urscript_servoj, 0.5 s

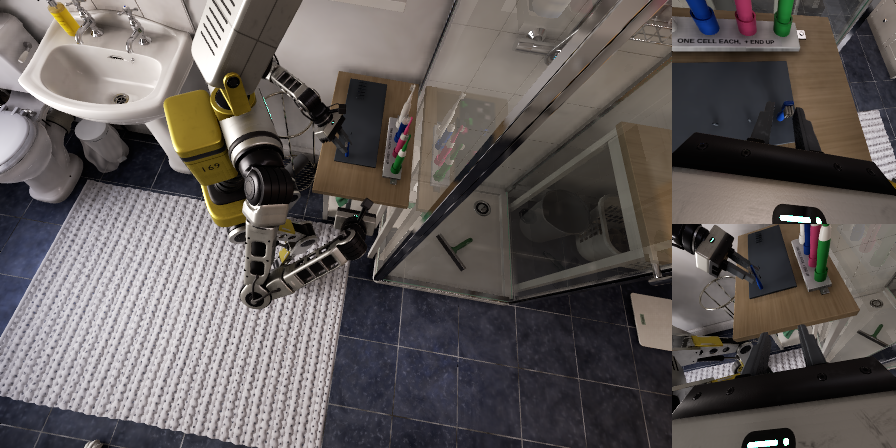R joints -31 31 38 139 -88 81 -47, 288 -247 136, 44 69 -58, 84 -54 0, 39. L joints 30 38 -63 131 -155 64 28, 364 13 60, 47 -54 -70, -76 -66 0, 27. Torso joints 381. Base. Camera 42 -573 973, 18 32 -93, 93 -37 5
servoj([-0.5461, 0.5431, 0.6694, 2.4209, -1.5433, 1.4205, -0.8277]) # right
rq_move(165) # right
servoj([0.5185, 0.6675, -1.0936, 2.2829, -2.7017, 1.1182, 0.4848]) # left
rq_move(192) # left
set_torso([0.381])
set_base([0.000, 0.000, 0.0000])

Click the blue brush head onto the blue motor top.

servoj([0.4784, 0.6380, -1.1222, 2.1873, -2.7548, 1.0379, 0.4584]) # left
